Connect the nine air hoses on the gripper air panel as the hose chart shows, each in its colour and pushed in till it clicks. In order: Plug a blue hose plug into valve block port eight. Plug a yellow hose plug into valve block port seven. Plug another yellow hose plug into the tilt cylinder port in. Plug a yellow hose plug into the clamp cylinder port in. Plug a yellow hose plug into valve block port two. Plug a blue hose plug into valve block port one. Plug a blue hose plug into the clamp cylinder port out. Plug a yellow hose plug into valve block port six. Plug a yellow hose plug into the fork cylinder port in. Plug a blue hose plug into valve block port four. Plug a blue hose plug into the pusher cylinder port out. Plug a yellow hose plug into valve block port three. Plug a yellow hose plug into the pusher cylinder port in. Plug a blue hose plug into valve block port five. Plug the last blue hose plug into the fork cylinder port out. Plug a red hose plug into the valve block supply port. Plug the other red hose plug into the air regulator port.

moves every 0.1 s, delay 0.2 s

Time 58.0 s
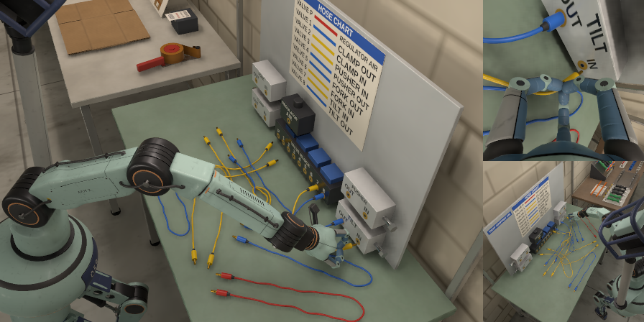C544 R565764444566568531568463436001t500490633i505503630m491506633e448681441

R503501500500496500500
R504503499
R504503499
R504503499
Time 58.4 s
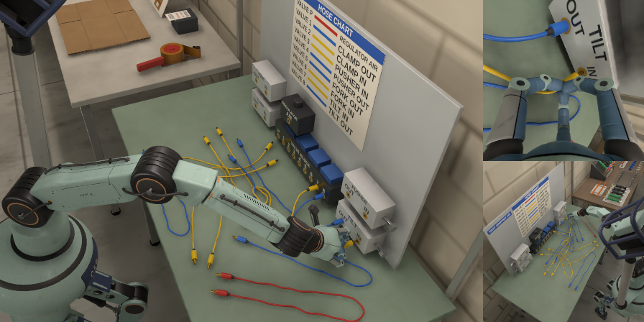C544 R566764445562568538574464444001t500490634i505503630m491505633e449685439

R504503499
R504502500
R504500501t500506496
R504498502t500507495i496498498m508495494
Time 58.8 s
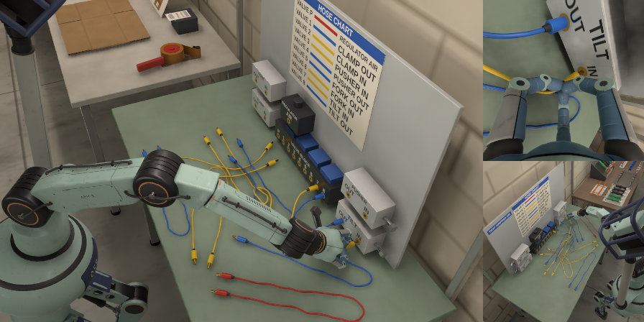C544 R568765445562568538574464444001t500490634i505503630m491505633e450688438

R504497502i496498497m509495493
R504497502501500499500t500508495
hold
hold
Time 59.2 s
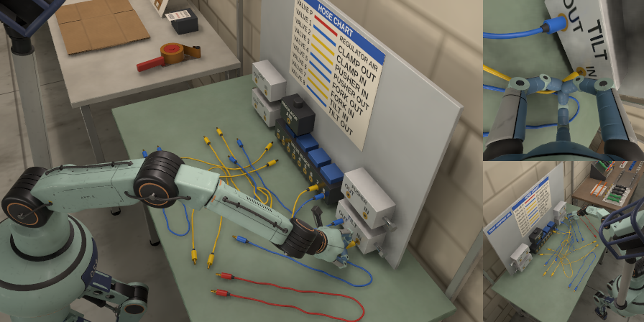C544 R568765445562568538574464444001t500489634i505502630m491505633e451689438

R506498503
R508496505500500499500t500510493i493497495m512494491
R510496506i493496495
R509498506m513493491
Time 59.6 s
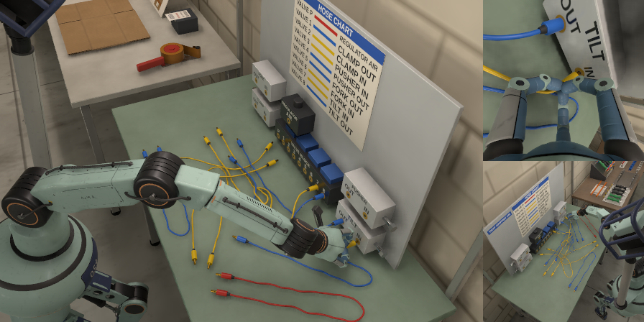C544 R569764445563568539574464443001t500490634i505502630m491505633e451689438

R510499507
R511500507
R511500508
R511501508
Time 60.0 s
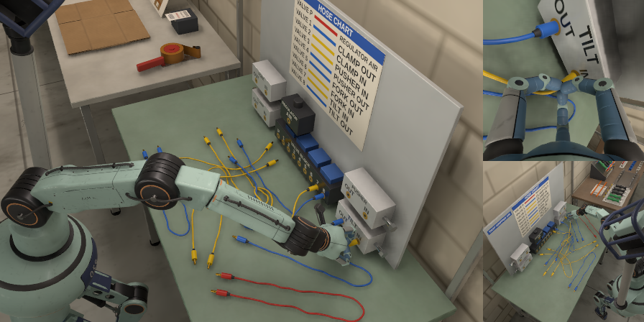C544 R570763446563568538574464443002t500488633i504501629m490503633e451691439

R508502507
R508501507
hold
R508501508
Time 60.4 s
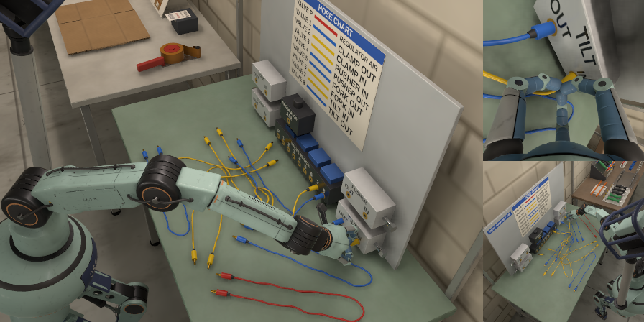C544 R571763446563568538574464443002t500488634i503501629m489503633e452692439

hold
hold
R503501506t500510494i496498497m513496492
R499501504t500504496i502502500m506500496
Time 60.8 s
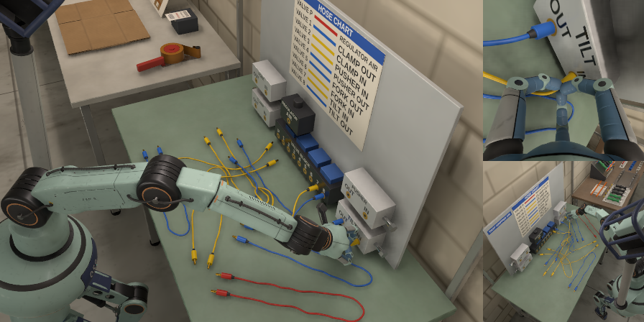C544 R572763446563568538574464443002t500488634i503501629m489503633e452693439

R498501504t500497498i509505503m499504499
R499500503t500494500i511506504m496504500
R498498502t500493500i510505503m495504500
R495496500t500496501
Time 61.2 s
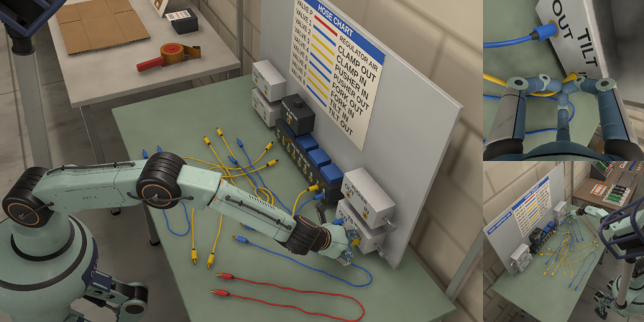C544 R571763447563567538574463443006t500488631i507504630m488506632e452691439

R492490497i503502501m498501500
R490483496t500498500i503502500m498501500
R485477499
R480473504500499500500m499501500
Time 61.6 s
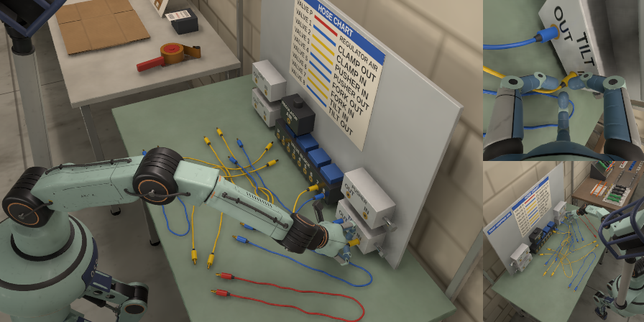C544 R569760446563567539574463443019t500483633i515508632m484509632e450687439

R473473515499495501500
R467474526499491501500
R464479535498487501500
R465484540498485502500
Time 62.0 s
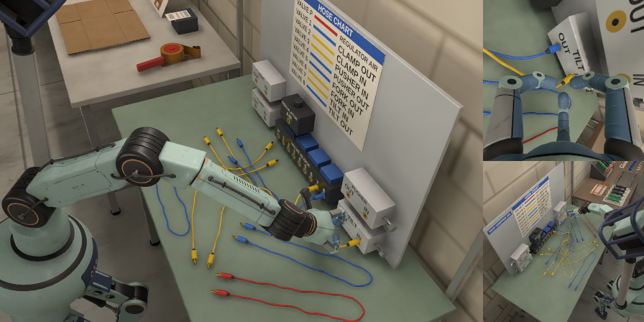C544 R560750449562567540575463446022t500481632i517510632m483510632e444673441

R467489544498484502500
R468492546498483502500
R468495547498483502500
R469497547497482501500
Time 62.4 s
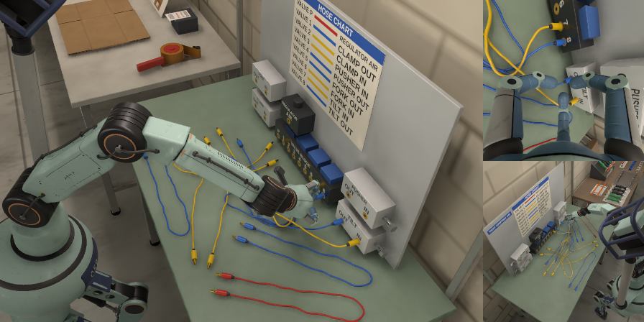C544 R543742468551570551586462466022t500481632i517510632m483510632e435660446

R469499548497482501500
R470500548498482502500
R471501548498482502500
R472502549498483501500
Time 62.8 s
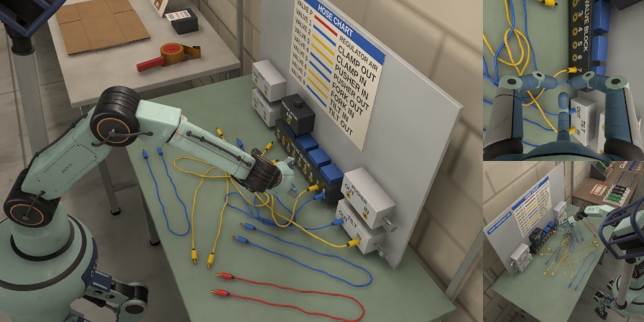C544 R529741489536573559592462490022t500481632i517510632m483510632e430655453

R472504549498483501500
R473505548497483502500
R474506547497483502500
R474507548498483501500
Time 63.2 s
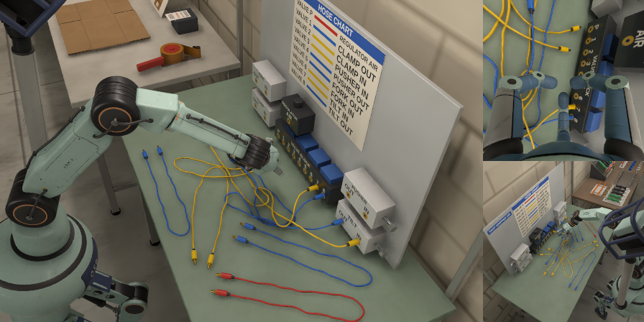C544 R517742507521575563592463512022t500481632i517510632m483510632e429653460

R474508547498484501500
R474509547498485501500
R475510547498485501500
R475511548498485501500
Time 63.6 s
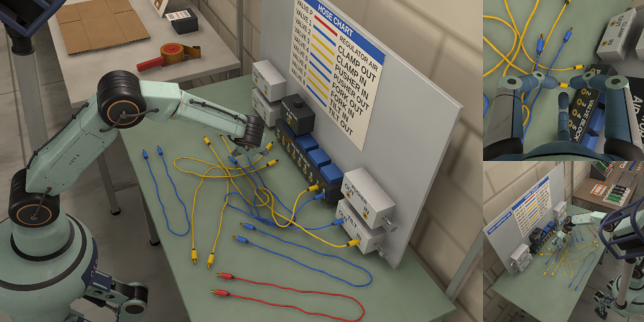C544 R504746531502578562586466539022t500481632i517510632m483510632e429655468

R476513547498486501500
R476516547499487501500
R477519546499488501500
R478520544499489501500
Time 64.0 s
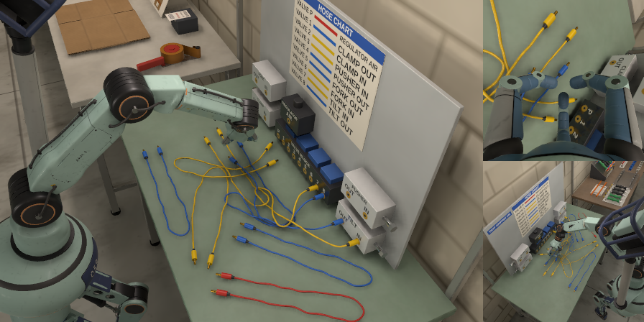C544 R493751551488580558576469558022t500481632i517510632m483510632e431660479

R481521538499492501500
R485521530500495500500
R490519520
R494516513
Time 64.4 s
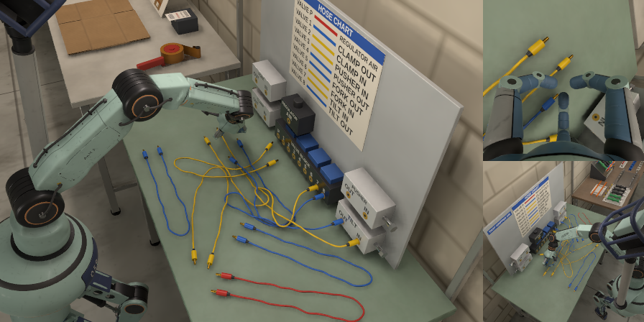C544 R483760569479581554567472569022t500481632i517510632m483510632e433668490

R497511507
R498508504
hold
hold
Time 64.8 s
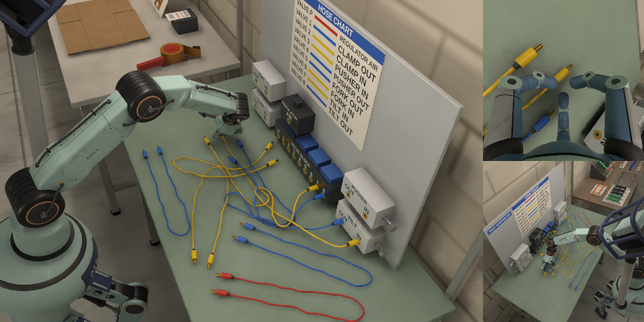C544 R481766574479581555566471569022t500481632i517510632m483510632e434672495

hold
R500500498500499500500
R499500497500497500500
R498500497500497500500
R499502500
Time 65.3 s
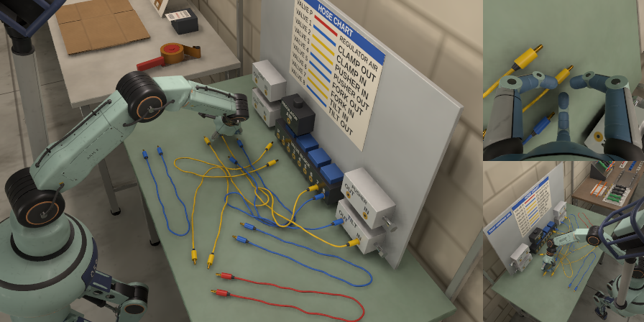C544 R480767574478581555566471569022t500481632i517510632m483510632e434673495

R499504502
R499506503
R499505502
R500505501
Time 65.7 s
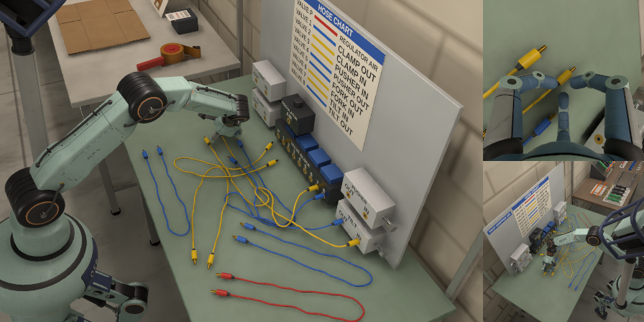C544 R480768574477581554564471571022t500481632i517510632m483510632e434673495

R500506500
R500506500
R500506500
R500506500
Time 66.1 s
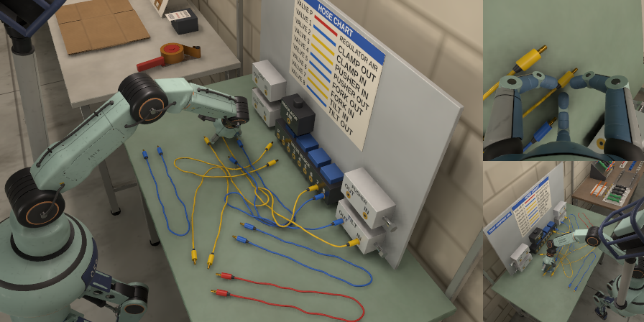C544 R480770574477581554564471571022t500481632i517510632m483510632e435675496

R500506500
R500500500
Rt500499501m499499501
hold
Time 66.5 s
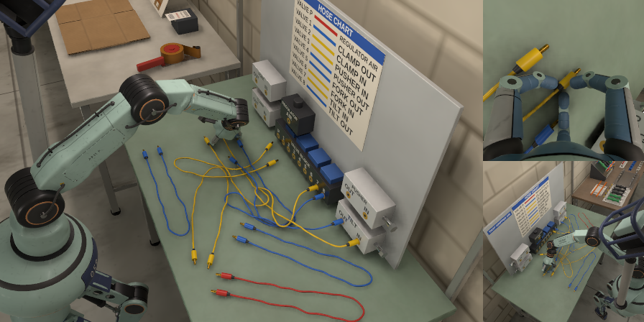C544 R480772574477581554564471571022t500482632i517510632m484510632e435676496

hold
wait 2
R499501500t500505500i496498500m504497500
R499502500
Rt500505500m504497500
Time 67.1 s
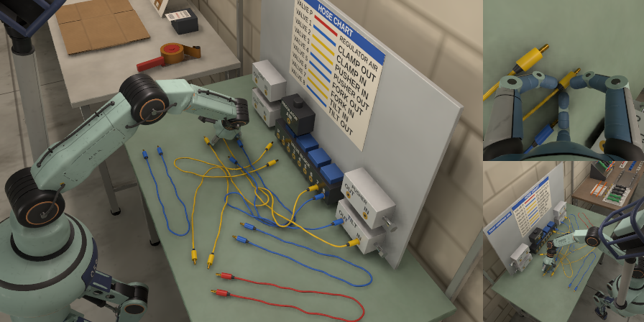C544 R480772574477581554564471571022t500481633i517510632m484510633e435675496

R500502500t500504500i496497500m504497500
Rt500504500i501500500m504497500
Rt500504500m504497500
Rt500500499i500499500m501499500
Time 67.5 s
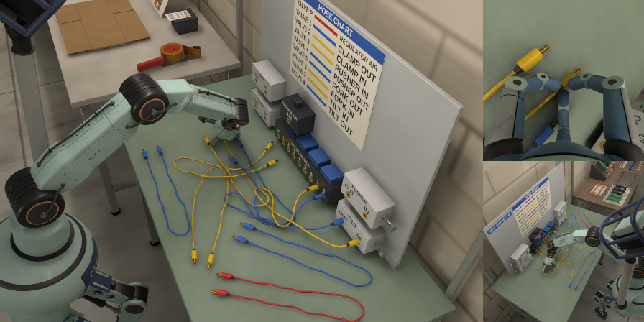C544 R480772574477581554564471571012t500487633i514508632m489507633e435675496

Rt500502498i495497498m503497497
Ri493496497m504497496
Rt500503498i494497497
hold
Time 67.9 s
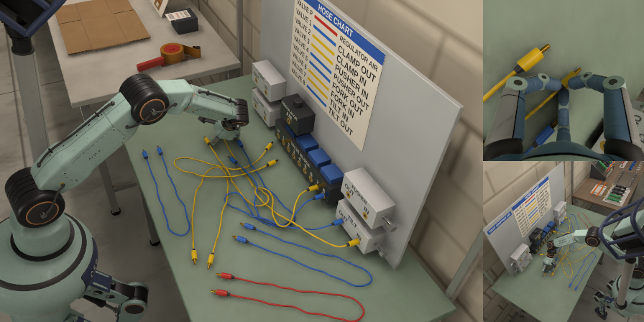C544 R480772574477581554564471571011t500488632i514508632m490506633e435675496

hold
R500501501i497499499
R500499501i498499500m504497497
R499497501503500502500
R500495500507500503500i499500501
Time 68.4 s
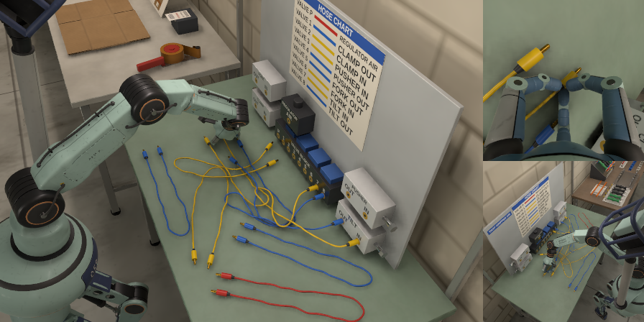C544 R480772574477581554564471571008t500488632i511506630m490506632e435676496

R501493499511500504500t500503498i499499500m504496496
R501490499513500505500t500504497i497499499m506495495
R500484500509501503500t500505497i497498498
R501479501505502500500i495497497m507496495
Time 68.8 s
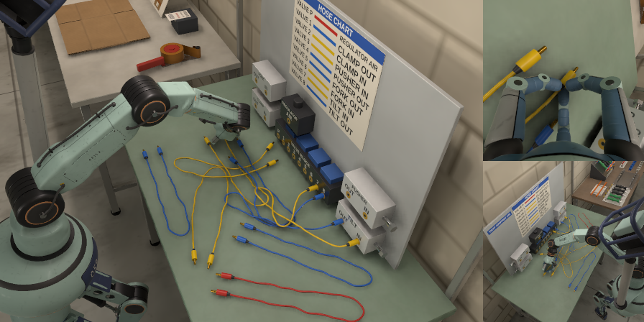C544 R480770574474574561565467568007t500488632i511506631m491506632e436676494

R501477504502507498500
R503476507501513498500
R505478509500519499500
R507483510500523499500
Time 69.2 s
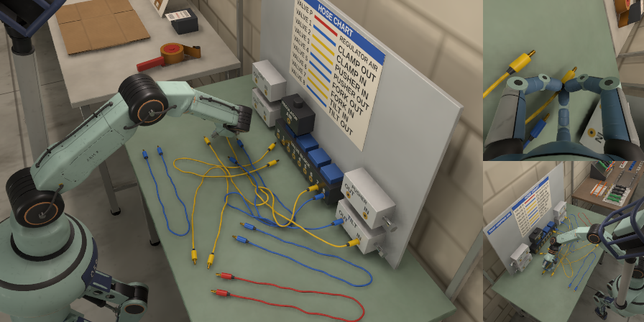C544 R480761575476568569569461561006t500489632i509505630m491506632e435671491

R507487509500525500500
R507490507499526501500t500506497i498499499m507494494
R508492506499526501500i497499499m508493494
R508495505499526500500t500507496i496498498m509493493
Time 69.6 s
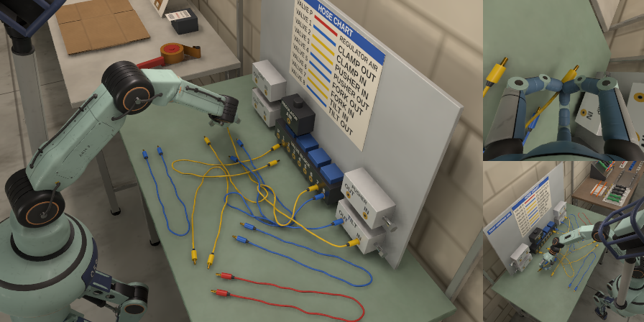C544 R483754579497568573582460541003t500489632i506503628m492507632e427661490

R508497503500526500500m510492493
R507498501500526501500t500507495m510492492
R507499500499526501500i496498498
R508501499499526500500
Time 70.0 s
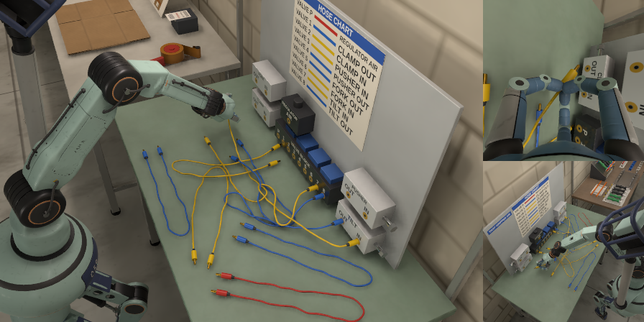C544 R488751581527568568593462502002t500490632i506503628m492507633e421656491

R508503498499527500500
R509506497499529500500
R512510497499530500500
R515515498500529500500
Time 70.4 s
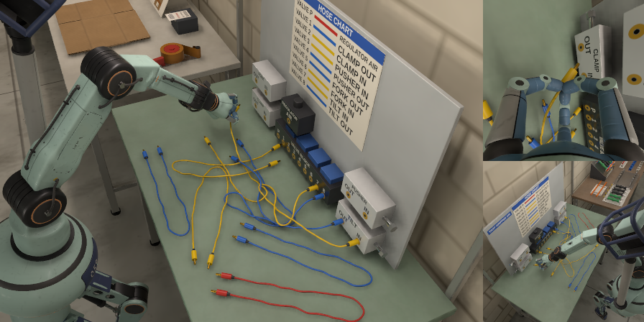C544 R492751580549570552587464466002t500490632i506503629m493507633e417655495

R520519502500523499500
R523521506500517498500
R521518507501509498500
R517514507501504498500
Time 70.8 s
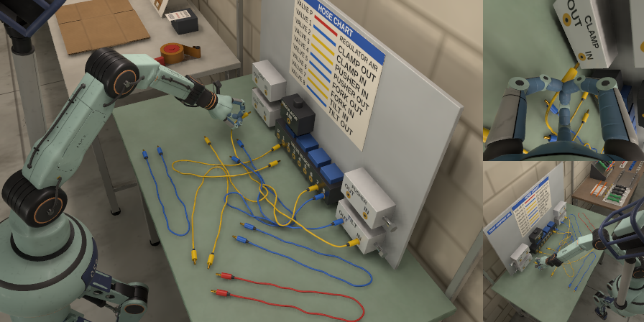C544 R499757579565570529567464435002t500490632i506503629m493507633e417661504

R512509504t500506496i497498498m508493493
R507506503t500505497i498499499m507493494
hold
hold
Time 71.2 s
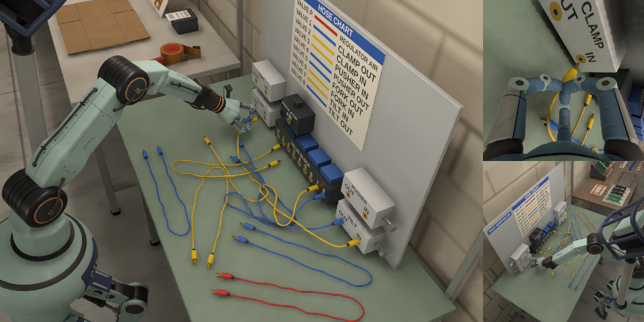C544 R506764581569569523560464429002t500490632i506503629m493507633e421670509

hold
R500500501500501500500
R501499503500503500500i499500500m506494495
R501497505500505500500
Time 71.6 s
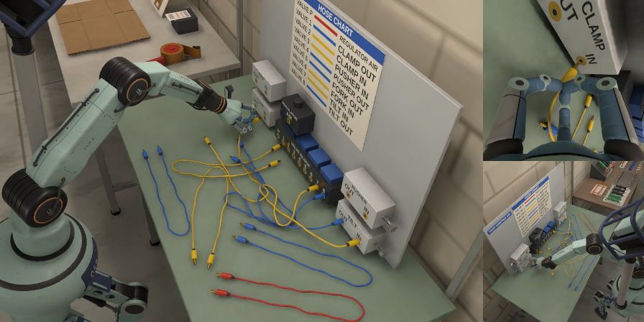C544 R507764581569568524560464429002t500490632i506503629m493507633e422671509

R501496505500506499500
R501497505500507499500t500505497
R501499504500505500500t500504498
R502501502
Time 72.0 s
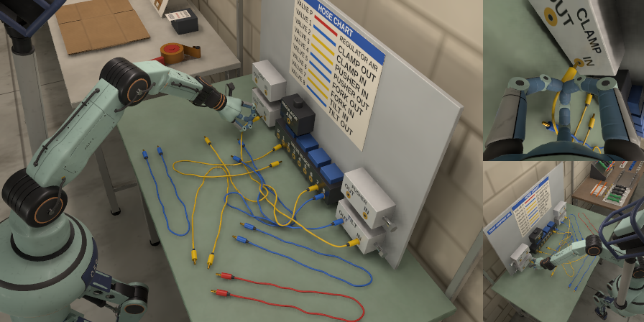C544 R507763583571568519556463425002t500490632i506503629m493507633e421672512

R503503499500501500500
R504503498
R504503499
R503503499
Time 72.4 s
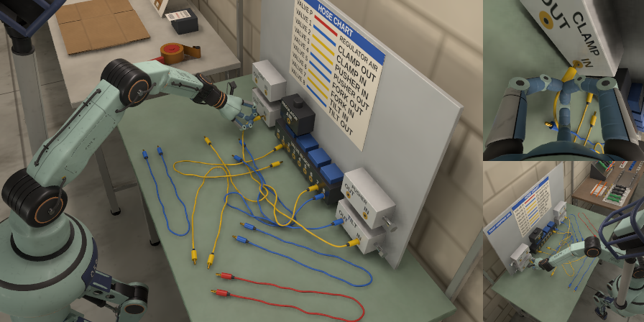C544 R508764583571568516552464423002t500490633i506503629m493507633e421675513

R504502499
R505501500t500506497i498499499m507493494
R505499502t500506496i497499499m508493493
R501501500
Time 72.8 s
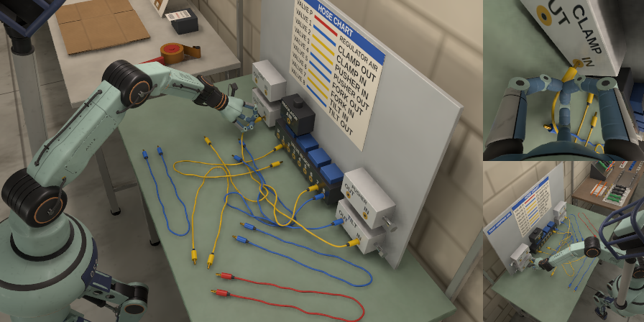C544 R509765583571568516552463423002t500490632i506503629m493507633e422676513

R502502500
R502502500
hold
hold
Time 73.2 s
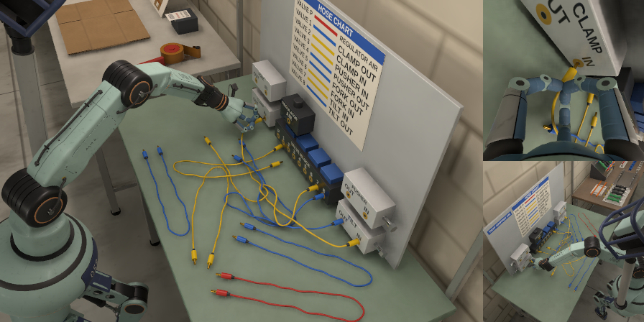C544 R510765583571568516552463423002t500491632i506503629m493507633e422676513

hold
Rt500505497i498499499m507493494
R501501500t500504497i499500500m506494495
hold
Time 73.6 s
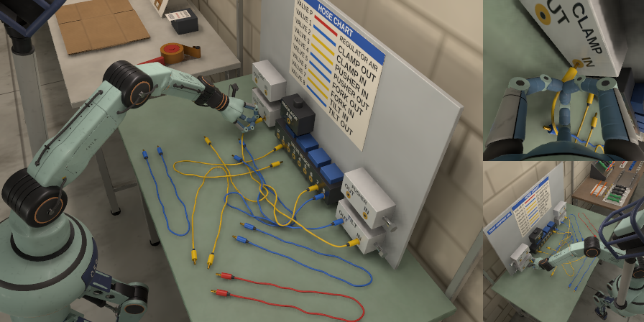C544 R510765583571568516552464423002t500491632i506503629m493507633e422676513

R501500500
R502499501
R503499501
R504499502500500499500t500505497
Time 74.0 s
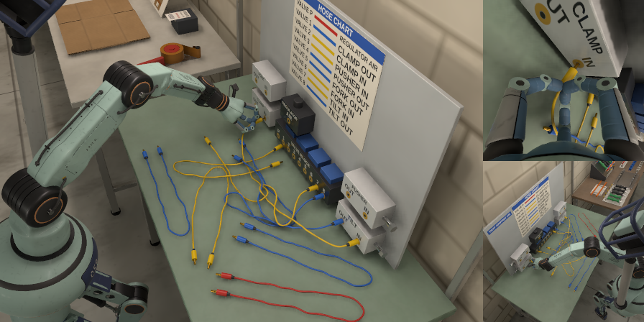C544 R510765583571568516552464423002t500490632i506503629m493507633e422676513

R504498502i498499499m507493494
R500500500500500500500t500506496i497498498m508493493
R501502500
R501502500
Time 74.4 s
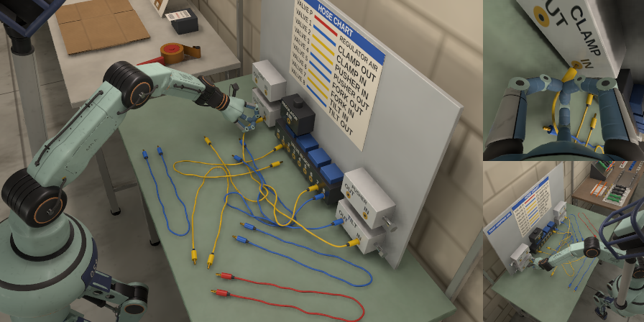C544 R510765583572568516552463423002t500490632i506503629m493507633e422676513

Ri497499499
hold
hold
hold
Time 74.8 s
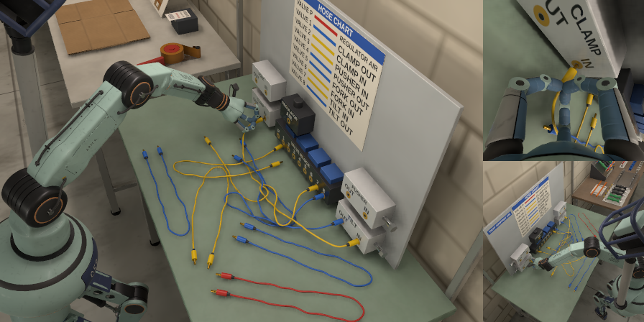C544 R510765583572568516552463423002t500490632i506503629m493507633e422676513

hold
hold
R502500501
R505497502t500508495i495497497m510491491
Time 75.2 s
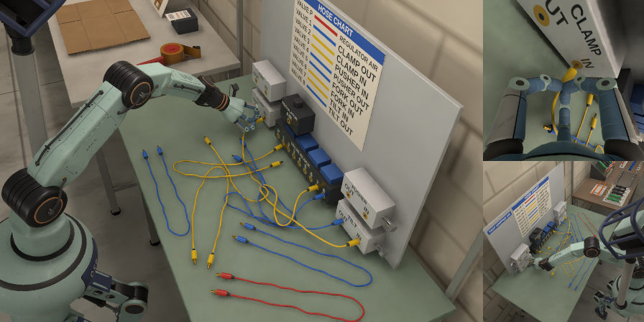C544 R510765583572568516552463423002t500490632i506503629m493507633e422676513

R509495504500500499500i494497496m511491490
R511495504
R510499503t500509494
R511499503
